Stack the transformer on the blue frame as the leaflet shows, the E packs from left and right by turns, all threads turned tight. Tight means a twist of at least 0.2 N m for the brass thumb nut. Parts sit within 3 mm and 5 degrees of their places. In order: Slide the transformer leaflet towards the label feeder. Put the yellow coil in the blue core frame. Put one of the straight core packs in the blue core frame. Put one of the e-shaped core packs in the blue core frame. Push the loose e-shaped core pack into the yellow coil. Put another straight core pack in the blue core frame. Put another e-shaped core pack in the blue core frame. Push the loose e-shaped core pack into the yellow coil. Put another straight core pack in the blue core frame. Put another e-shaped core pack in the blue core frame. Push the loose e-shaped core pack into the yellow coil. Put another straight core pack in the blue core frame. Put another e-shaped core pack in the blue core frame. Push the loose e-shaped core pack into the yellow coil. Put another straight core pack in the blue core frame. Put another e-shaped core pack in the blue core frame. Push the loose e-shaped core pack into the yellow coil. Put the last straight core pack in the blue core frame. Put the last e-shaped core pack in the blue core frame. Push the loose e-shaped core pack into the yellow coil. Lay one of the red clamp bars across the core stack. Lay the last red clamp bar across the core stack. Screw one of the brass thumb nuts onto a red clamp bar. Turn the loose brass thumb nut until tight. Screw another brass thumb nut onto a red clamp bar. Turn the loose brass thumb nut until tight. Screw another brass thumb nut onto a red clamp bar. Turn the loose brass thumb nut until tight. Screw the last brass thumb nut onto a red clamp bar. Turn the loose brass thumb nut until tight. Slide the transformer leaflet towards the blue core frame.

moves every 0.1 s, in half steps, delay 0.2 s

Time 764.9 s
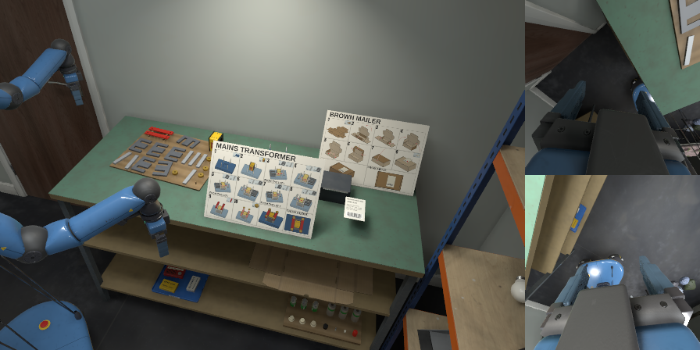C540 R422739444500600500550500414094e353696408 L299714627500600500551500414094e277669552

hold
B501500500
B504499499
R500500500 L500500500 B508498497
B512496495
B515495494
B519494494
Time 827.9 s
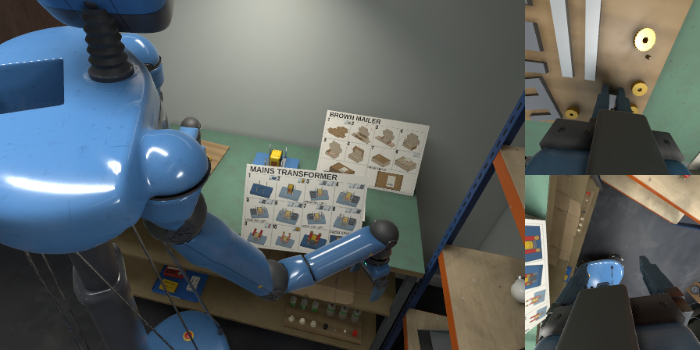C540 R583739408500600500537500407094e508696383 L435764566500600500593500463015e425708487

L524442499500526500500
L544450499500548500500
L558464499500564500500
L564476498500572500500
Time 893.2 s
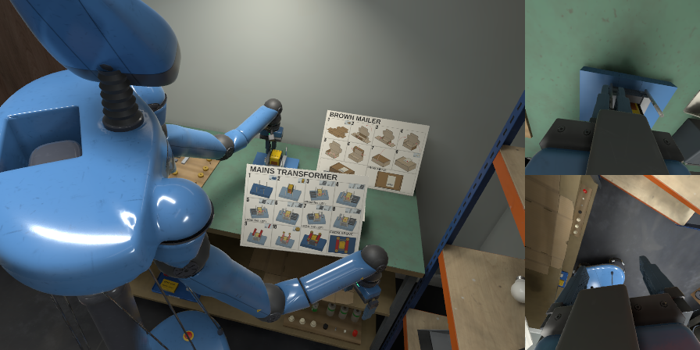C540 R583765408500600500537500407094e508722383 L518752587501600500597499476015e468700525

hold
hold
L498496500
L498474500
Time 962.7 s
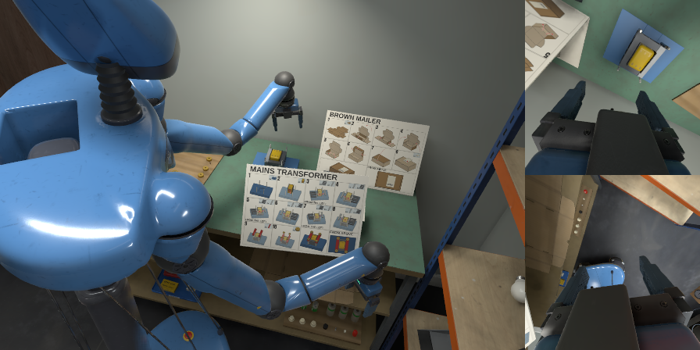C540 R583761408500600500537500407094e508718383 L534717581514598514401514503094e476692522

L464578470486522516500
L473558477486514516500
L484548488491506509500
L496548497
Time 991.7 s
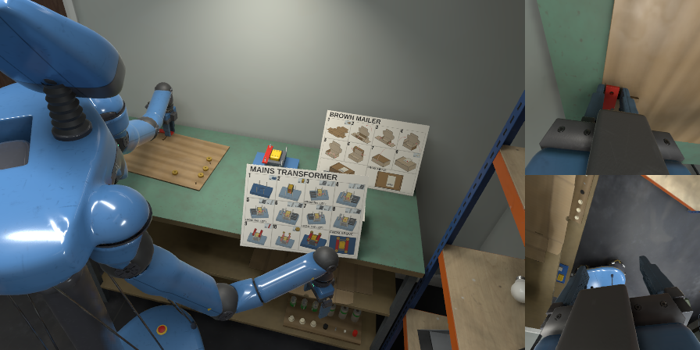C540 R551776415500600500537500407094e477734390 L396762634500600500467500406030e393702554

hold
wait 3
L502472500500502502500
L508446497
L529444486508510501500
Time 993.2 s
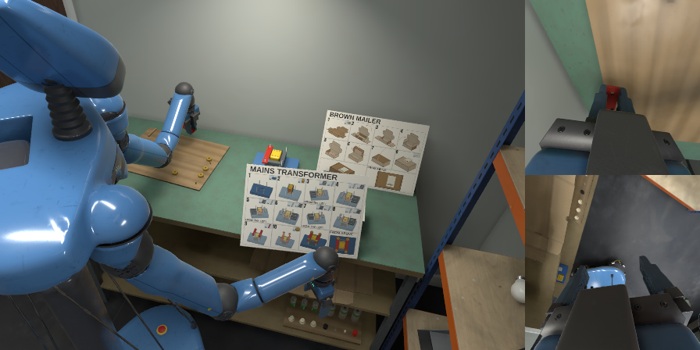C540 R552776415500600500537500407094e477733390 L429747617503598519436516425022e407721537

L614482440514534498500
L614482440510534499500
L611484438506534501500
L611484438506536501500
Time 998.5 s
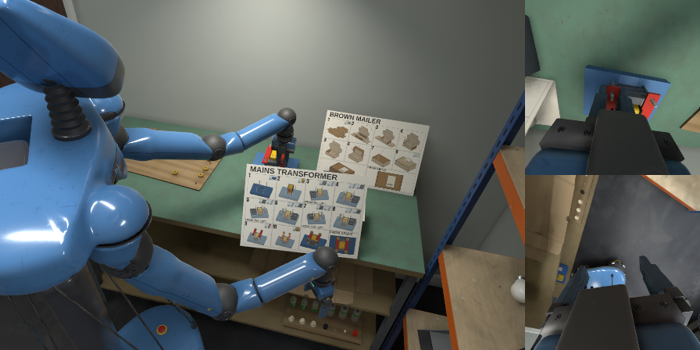C540 R551776415500600500537500407094e477733390 L529746559500600499403500524022e462695518

hold
L500504500500500500510
L500504500500500500508
hold
hold
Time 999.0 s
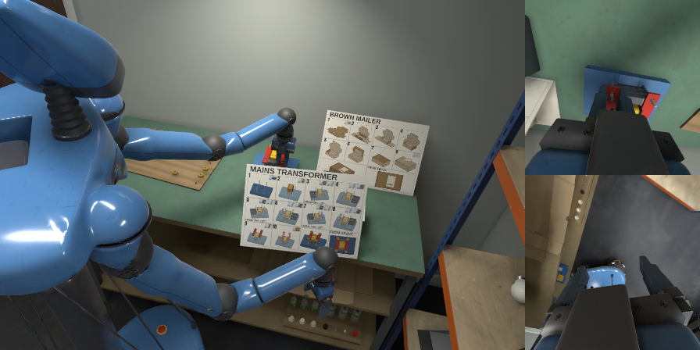C540 R551776415500600500537500407094e477734390 L529746559500600499403500524022e462695518

hold
hold
hold
hold
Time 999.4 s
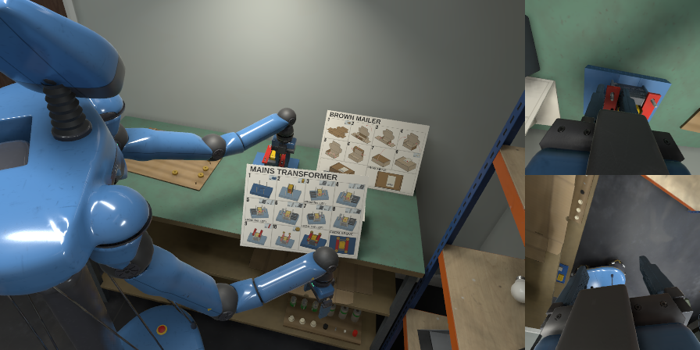C540 R551776415500600500537500407094e477734390 L529747559500600500403500524030e462695518

R500496500 L498498500
R500484500e500484500 L498488500e500484500
R500468500e500466500 L500470500e500464500
R500454500e500456500 L500452500e500454502
R498446500e502456502 L498444498e500456502
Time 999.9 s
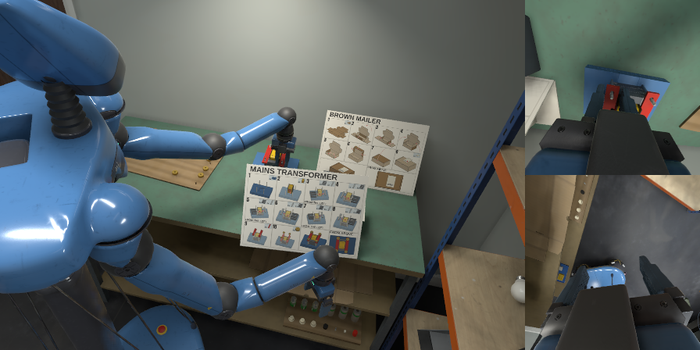C540 R552774415500600500537500407094e477732390 L529745559499600499403499524030e461694518

R498448500e500458500 L498448498e500456500
R500454500e500458500 L500454500e500456500
R500460500e500460500 L500460500e500456500
R500460500e500460500 L500460500e500458500
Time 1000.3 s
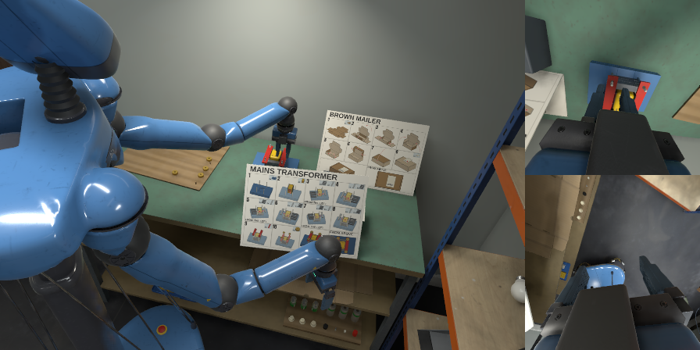C540 R551763415500600500537500407094e477722390 L529733559500600499403500524030e462684518

R498464500e498460500 L500464500e500460500
R498474498e498464498 L498474500e500464500
hold
hold
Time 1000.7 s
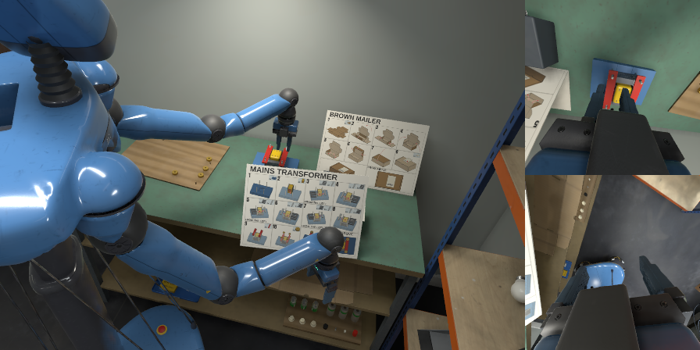C540 R551754415500600500537500407094e477713390 L529725559500600499403500524030e462675518

hold
R502498502 L502496500
hold
L492500501500492500506
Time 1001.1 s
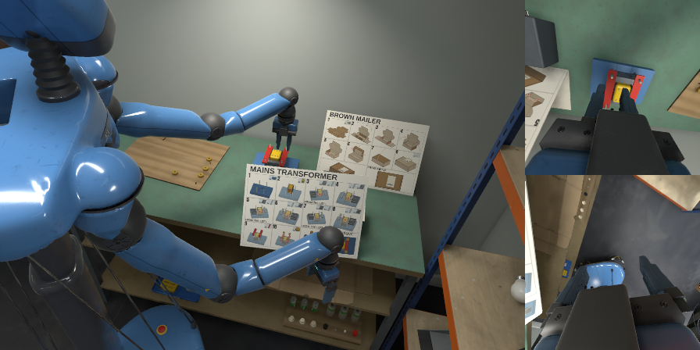C540 R551754415500600500537500407094e477711390 L529725559499600499403500524030e461673518

L473508507500470500500
L451514514500448500500
L438520520500432500500
L434522522500426500500
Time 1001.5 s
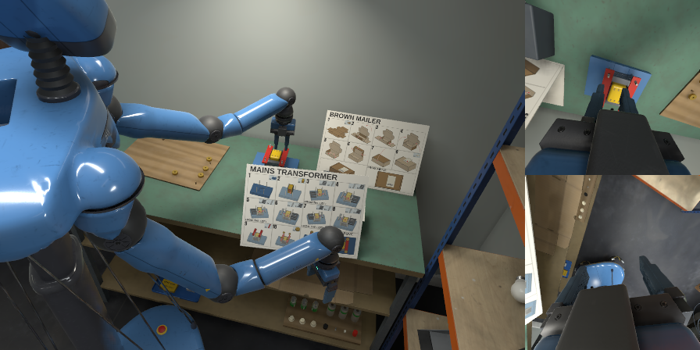C540 R552754415500600500537500407094e477711390 L525726560500600499400500509030e460676518

L430524523500424500500
L432522520502422500500
L432522520502422498500
L432522520503422494500
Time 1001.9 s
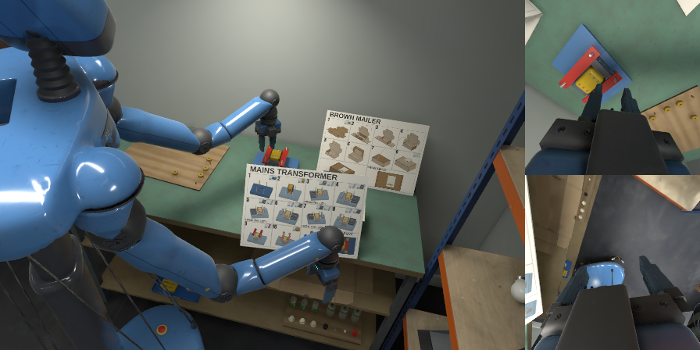C540 R551754415500600500537500407094e477711390 L511731565501600500411500454036e450689518

L432522520503422494500
L434522522503424494500
L432522522500424496500
L432522522498424496500
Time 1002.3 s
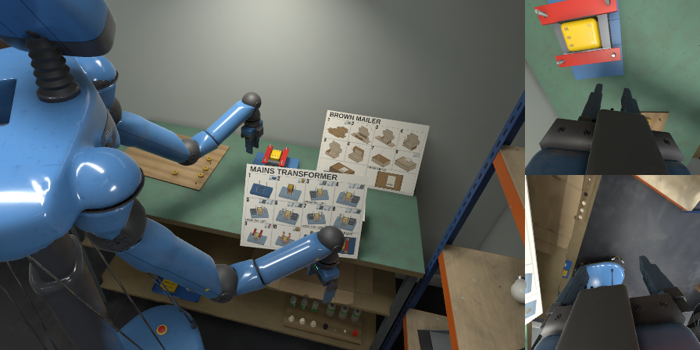C540 R551754415500600500537500407094e477711390 L498735569504600503447505416036e438700516

L432522522498422496500
L432524520498422498500
L432522520498424498500
L430522521498424498500
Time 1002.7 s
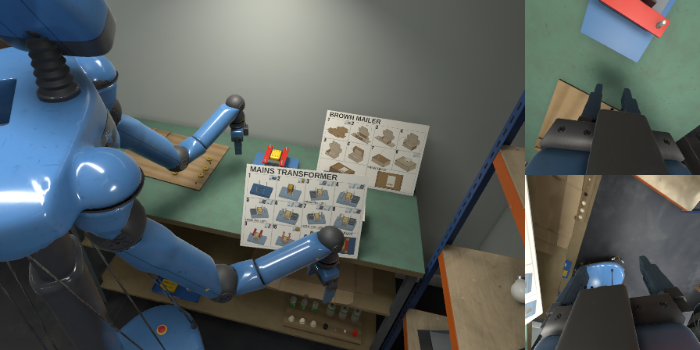C540 R551754415500600500537500407094e477711390 L483740574505600505503505400036e428707515

L430522521494422499500
L432522520494422501500
L432522520494424501500
L434522520496426500500
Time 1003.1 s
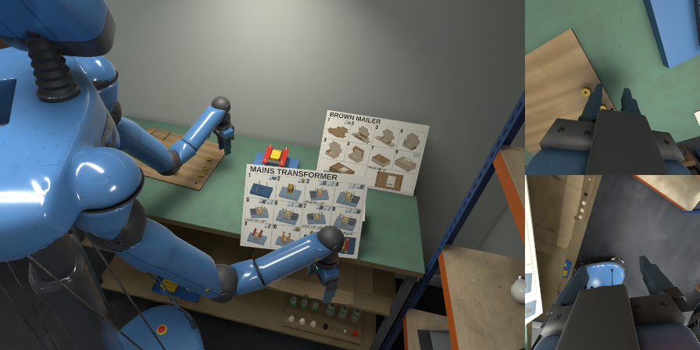C540 R551754415500600500537500407094e477711390 L467745579504600505558502419036e420711514

L439520515496434500500
L451516512494446503500
L467508508496462502500
L481504506498478502500
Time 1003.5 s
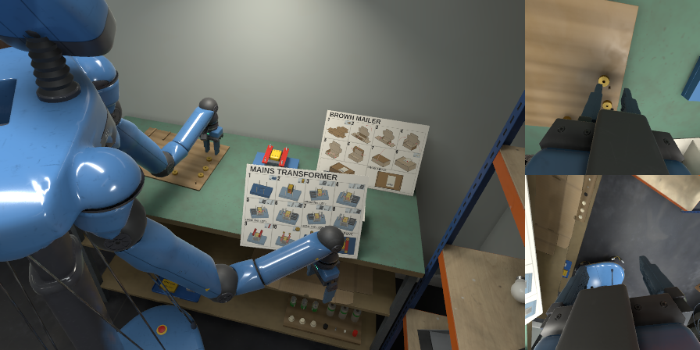C540 R551754415500600500537500407094e477711390 L452751583501600502594499466036e414713515

L488504503500488500500
L494502503500492500500
hold
hold
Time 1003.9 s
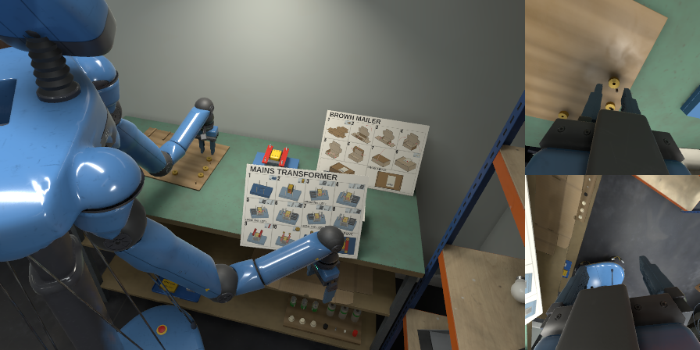C540 R551754415500600500537500407094e477711390 L448752584500600500598500482036e412713515

hold
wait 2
L502514500
L506530499
L506532499
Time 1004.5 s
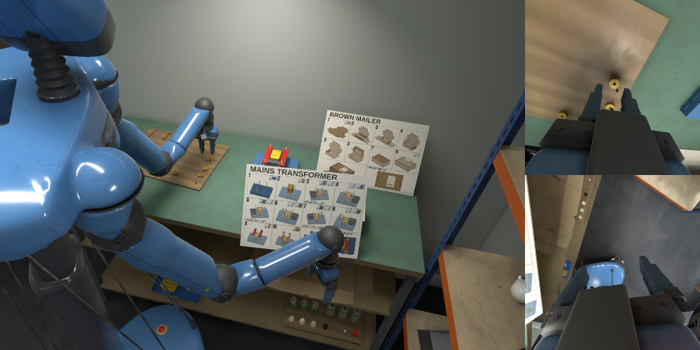C540 R551754415500600500537500407094e477711390 L448752585500600500599500483036e412713515

L504528500
L502526500
L500520500
L500512498
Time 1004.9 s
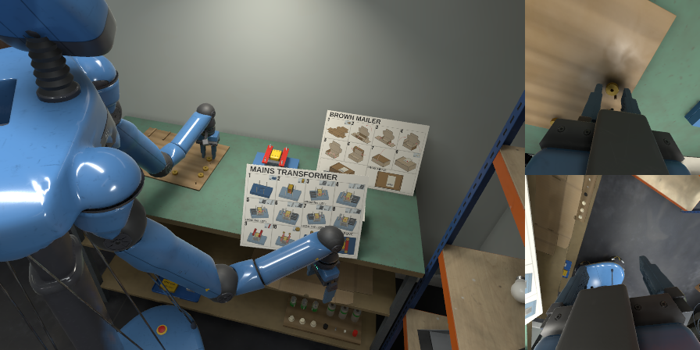C540 R551754415500600500537500407094e477711390 L449759584500600500599500483036e412714515

hold
hold
L500498500500500500464
hold
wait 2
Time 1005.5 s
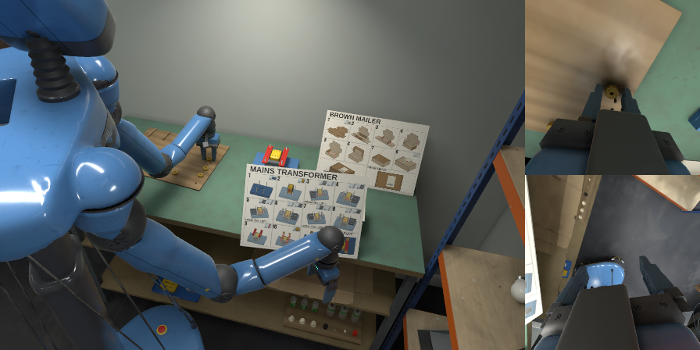C540 R551754415500600500537500407094e477711390 L449762584500600500599500483036e412714514

hold
hold
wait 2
L500474502
L500448502500494500500
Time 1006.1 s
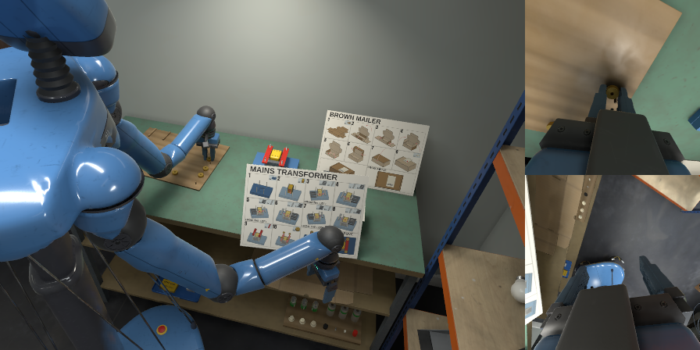C540 R551754415500600500537500407094e477711390 L449762584500600500599500483023e412714514

L507446507498470500500
L514456512498446498500
L520466514496434498500
L520476516496430498500
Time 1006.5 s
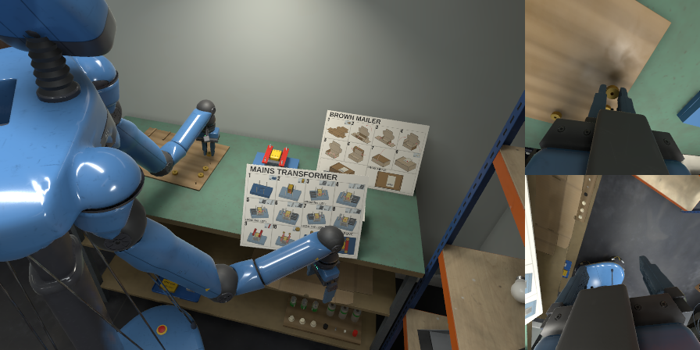C540 R551754415500600500537500407094e477711390 L450753585500600500600500493023e413712516

L520480518496428498500
L520480516498426498500
L520480516500426496500
L520480516500428496500
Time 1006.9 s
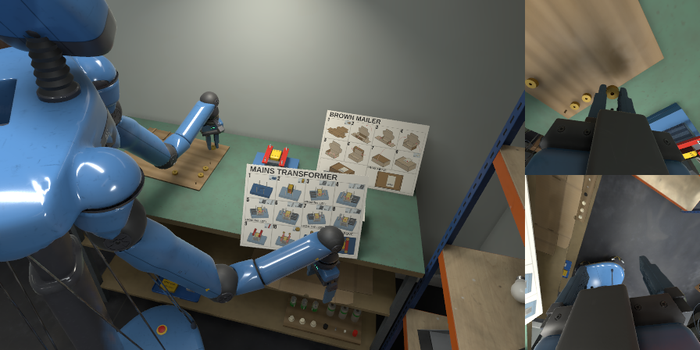C540 R552754415500600500537500407094e477711390 L454748589502600497590499544023e416708522

L520478518496428497500
L520480518494428499500
L520480516490428501500
L520480514488426503500
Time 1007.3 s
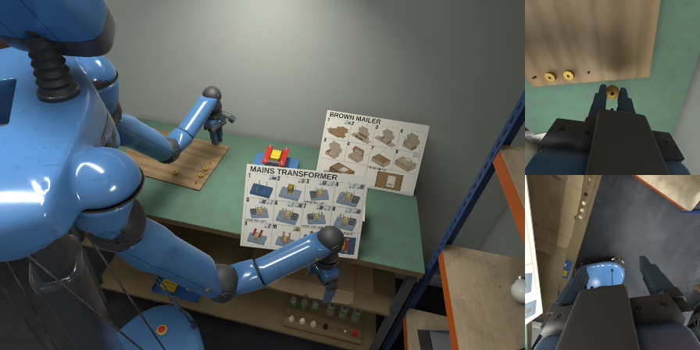C540 R551754415500600500537500407094e477711390 L459743592506600498552499585023e418705526

L518480514488426503500
L520480516490428503500
L520478516490428503500
L520480516492428503500
